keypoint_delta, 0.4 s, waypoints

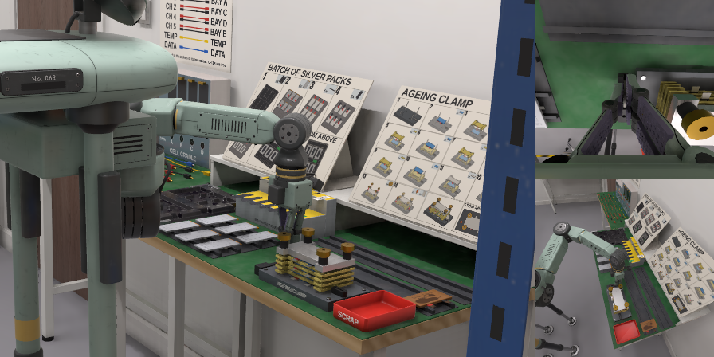R 63 575 1782, 0 100 0, 63 0 -78, 2. Base. Camera 1424, 1 23 97, 100 -4 0

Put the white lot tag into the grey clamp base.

R505420491504499497498499504 B500500500
